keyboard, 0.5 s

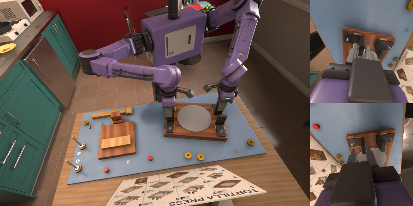R 16 562 429, 0 100 0, 8 0 100, 30. L 267 593 468, 0 100 -1, -12 0 -99, 26. Base. Camera 709, -7 76 65, 100 9 0

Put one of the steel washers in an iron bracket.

R> a92 s83 q29 L> r1
